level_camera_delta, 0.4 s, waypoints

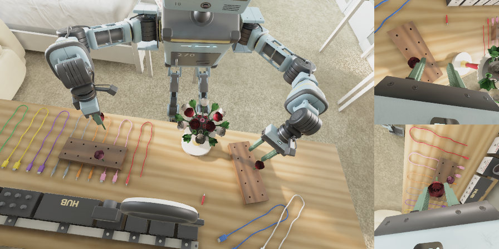R -282 620 389, 0 100 -4, 38 -3 -92, 36. L 327 692 293, -44 88 -18, -79 -29 54, 53. Base. Camera 880, 6 86 51, 100 -7 0

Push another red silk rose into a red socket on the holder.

R614438546483510491495 L542554484490504476500 B500500500
